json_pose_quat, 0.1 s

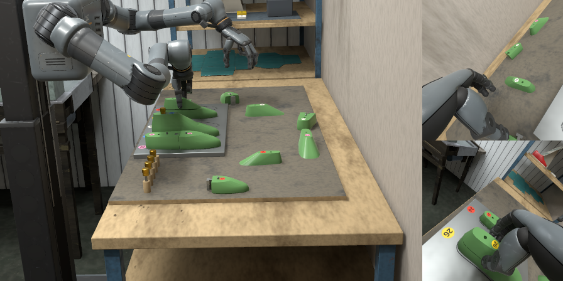R 361 158 81, -1 1 -100, -3 100 1, 32, tips 17 21 123, 26 70 125, 6 71 124, -13 42 57. L 561 320 170, 0 -1 -100, -94 35 0, 74, tips 17 -1 123, 28 -92 125, 6 -92 125, -13 -40 66. Base. Camera 610 -1866 634, -7 94 -32, 100 6 -4
{"right": {"position": [0.361, 0.158, 0.081], "rotation": [0.007, 0.015, -1.000, -0.004], "gripper": 0.032, "thumb": [0.017, 0.021, 0.123], "index": [0.026, 0.070, 0.125], "middle": [0.006, 0.071, 0.124], "ring": [-0.013, 0.042, 0.057]}, "left": {"position": [0.561, 0.320, 0.170], "rotation": [0.003, 0.571, -0.821, 0.001], "gripper": 0.074, "thumb": [0.017, -0.001, 0.123], "index": [0.028, -0.092, 0.125], "middle": [0.006, -0.092, 0.125], "ring": [-0.013, -0.040, 0.066]}, "base": [0.000, 0.000, 0.000]}

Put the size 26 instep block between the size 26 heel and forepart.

{"right": {"position": [0.362, 0.159, 0.079], "gripper": 0.017, "thumb": [0.019, 0.040, 0.119], "index": [0.025, 0.060, 0.123], "middle": [0.006, 0.063, 0.122], "ring": [-0.013, 0.041, 0.058]}, "left": {"position": [0.561, 0.319, 0.170], "gripper": 0.075, "thumb": [0.016, -0.001, 0.123], "index": [0.027, -0.092, 0.125], "middle": [0.006, -0.093, 0.125], "ring": [-0.013, -0.040, 0.067]}}
